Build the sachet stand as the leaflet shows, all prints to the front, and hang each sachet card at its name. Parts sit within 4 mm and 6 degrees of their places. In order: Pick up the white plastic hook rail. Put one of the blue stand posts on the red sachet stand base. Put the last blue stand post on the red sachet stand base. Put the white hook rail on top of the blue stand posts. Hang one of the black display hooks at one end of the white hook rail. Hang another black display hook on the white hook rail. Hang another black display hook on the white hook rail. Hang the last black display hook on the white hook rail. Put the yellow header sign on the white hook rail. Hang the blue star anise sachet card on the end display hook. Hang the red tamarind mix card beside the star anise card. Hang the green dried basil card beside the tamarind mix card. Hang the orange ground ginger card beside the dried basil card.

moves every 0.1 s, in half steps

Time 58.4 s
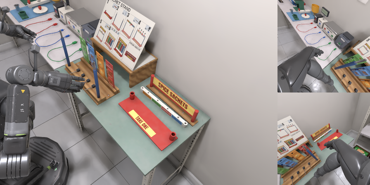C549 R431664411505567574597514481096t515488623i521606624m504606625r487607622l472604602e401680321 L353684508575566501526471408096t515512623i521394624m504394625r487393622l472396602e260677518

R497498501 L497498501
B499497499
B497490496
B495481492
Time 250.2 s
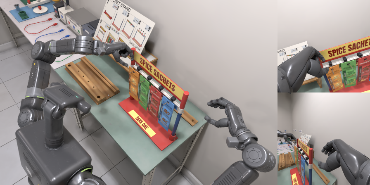C549 R571650361450561561528444578036t515521624i521572625m504572625r488573622l473575609e543689283 L495661438555583495435539435012t515472625i515433625m506457574r490460566l478461559e388668456

L524496468515500490500e519486492
L543496443524500486500e540476484
L557496425532500480500e560472477
L570496412537500476500e579468469
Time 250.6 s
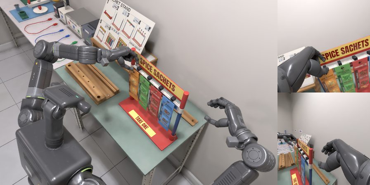C549 R571650361450561561528444578036t515521624i521572625m504572625r488573622l473575609e543689283 L501661432561579504438551440012t515472625i515433625m506457574r490460566l478461559e395664453

L575496408539500475500e588468462
L569496417535500477500e588472458
L561498437531500481500
L545496473518500487500
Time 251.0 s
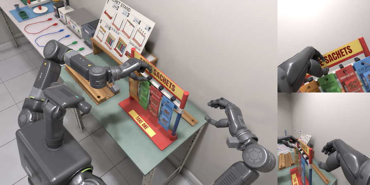C549 R571650361450561561528444578036t515521624i521572625m504572625r488573622l473575609e543689283 L516660416572566523448572455012t515472625i515434625m506457574r490460566l478461559e411659446

L531496503508500494500
L521496519
L515498518
L516498516
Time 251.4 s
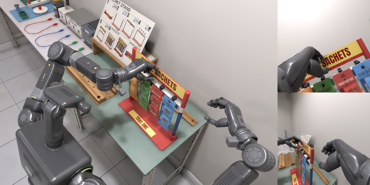C549 R571650361450561561528444578036t515521624i521572625m504572625r488573622l473575609e543689283 L523660416574562526450577459012t515472625i515434625m506457574r490460566l478461559e415660445

L514498512
L509498509
hold
L498500501
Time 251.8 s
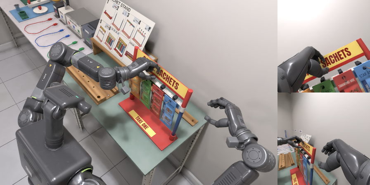C549 R571650361450561561528444578036t515521624i521572625m504572625r488573622l473575609e543689283 L525659418574562526450577460011t515472625i515435625m506457574r490460566l478461559e416661445

Li500499501
hold
hold
hold
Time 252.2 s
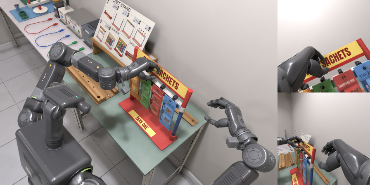C549 R571650361450561561528444578036t515521624i521572625m504572625r488573622l473575609e543689283 L525660418574562526450577460011t515472625i515436625m506457574r490460566l478461559e416661445

Li499498501
Li499497501
hold
hold
L494500499
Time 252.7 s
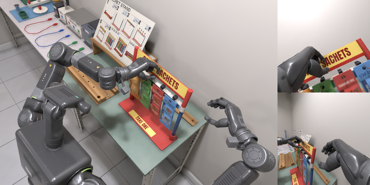C549 R571650361450561561528444578036t515521624i521572625m504572625r488573622l473575609e543689283 L525660418574562526451577460011t515472625i515436626m506457574r490460566l478461559e416661445

L489500495i500496500e497492495
L487498492
L486496490
L483496490i499500500
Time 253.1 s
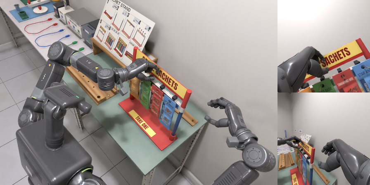C549 R571650361450561561528444578036t515521624i521572625m504572625r488573622l473575609e543689283 L523660416574562526450577460013t515472625i515432626m506457574r490460566l478461559e415660445

L481496491i500501500
L475498493i500502500
L467498499
L449498519
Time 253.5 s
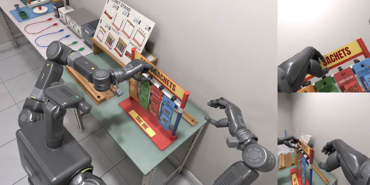C549 R571650361450561561528444578036t515521624i521572625m504572625r488573622l473575609e543689283 L519660415574562526450577460012t515472625i515434626m506457574r490460566l478461559e412660446

L432498543e434514532
L417498573e403526544
L411498589e391536543
L408498599e383546539
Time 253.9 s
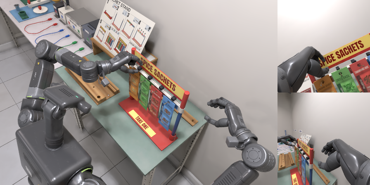C549 R571650361450561561528444578036t515521624i521572625m504572625r488573622l473575609e543689283 L503660429574562526451577460012t515472625i515434626m506457574r490460566l478461559e396664453

L408496599498498501500e383548529
L405490594495496506500e388542515
L403482588490492510500e399532503
L398470584486490515500e411520492
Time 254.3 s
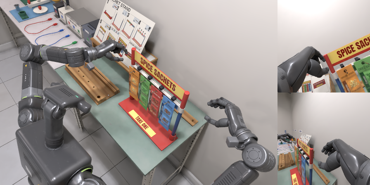C549 R571650361450561561528444578036t515521624i521572625m504572625r488573622l473575609e543689283 L485658448571566526449573454012t515472625i515434626m506457574r490460566l478461559e374672457

L399466579484488519500e426514489
L403464571484486519500e444504486
L413468561484488516500
L433474547488490514500
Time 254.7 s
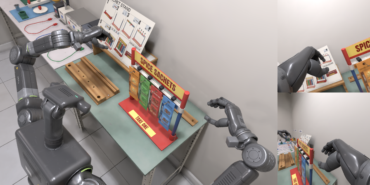C549 R571650361450561561527444578036t515521624i521572625m504572625r488573622l473575609e543689283 L467652461561576524445561443012t515472625i515434626m506457574r490460566l478461559e361674454

L456484531491494511500
L479492515
hold
hold
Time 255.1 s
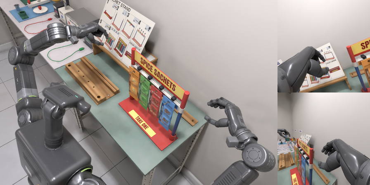C549 R571650361450561561528444578036t515521624i521572625m504572625r488573622l473575609e543689283 L463651464557579522444557440012t515472625i515434626m506457574r490460566l478461559e360674454

hold
hold
L497498500
hold
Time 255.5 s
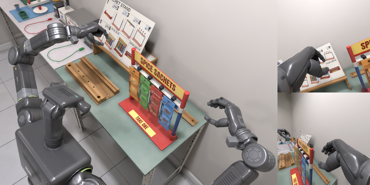C549 R571650361450561561528444578036t515521624i521572625m504572625r488573622l473575609e543689283 L463651464557579523444557440012t515472625i515434626m506457574r490460566l478461559e360674454

hold
hold
hold
hold
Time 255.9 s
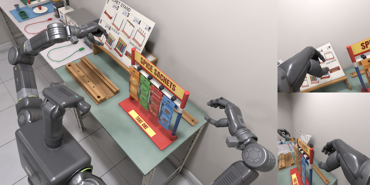C549 R571650361450561561528444578036t515521624i521572625m504572625r488573622l473575609e543689283 L463651464557579523444558440012t515472625i515434626m506457574r490460566l478461559e360674454

done
